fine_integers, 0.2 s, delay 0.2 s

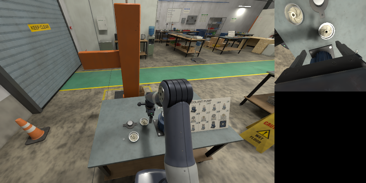R 529 99 922, 0 -1 -100, 98 22 -1, 104. Base. Camera 27 160 1580, 79 6 -61, 8 -100 0
52950,9858,92166,19598,24553,-123,10361,0,0,0

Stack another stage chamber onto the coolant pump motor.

55901,12803,85322,19610,24560,-35,10360,-2,12,1
